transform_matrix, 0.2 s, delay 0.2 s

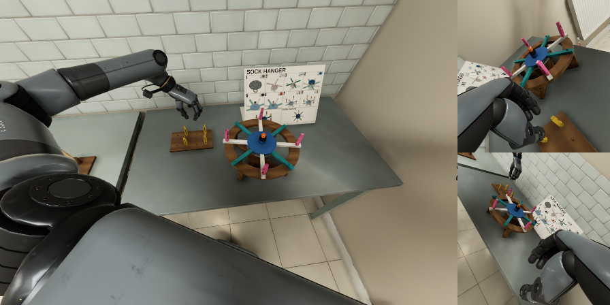R 421 -419 1152, 1 0 -100, 62 79 0, 38, tips 17 20 124, 26 74 124, 6 74 124, -13 40 67. L 548 359 991, -1 0 -100, -32 95 0, 20, tips 16 -29 124, 25 -65 125, 6 -65 125, -13 -40 66. Base. Camera 118 25 1445, 55 20 -81, 35 -94 0
right matrix: -0.787 0.616 0.007 0.421 0.616 0.787 0.001 -0.419 -0.005 0.005 -1.000 1.152; gripper: 0.038; thumb: 0.017 0.020 0.124; index: 0.026 0.074 0.124; middle: 0.006 0.074 0.124; ring: -0.013 0.040 0.067
left matrix: -0.946 -0.324 -0.011 0.548 -0.324 0.946 -0.005 0.359 0.012 -0.001 -1.000 0.991; gripper: 0.020; thumb: 0.016 -0.029 0.124; index: 0.025 -0.065 0.125; middle: 0.006 -0.065 0.125; ring: -0.013 -0.040 0.066
base: 0.000 0.000 0.000

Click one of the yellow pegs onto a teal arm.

right matrix: -0.787 0.616 0.007 0.421 0.616 0.787 0.000 -0.419 -0.005 0.004 -1.000 1.152; thumb: 0.017 0.019 0.124; middle: 0.006 0.075 0.124
left matrix: -0.896 -0.445 -0.010 0.572 -0.445 0.895 0.019 0.430 0.001 0.021 -1.000 0.920
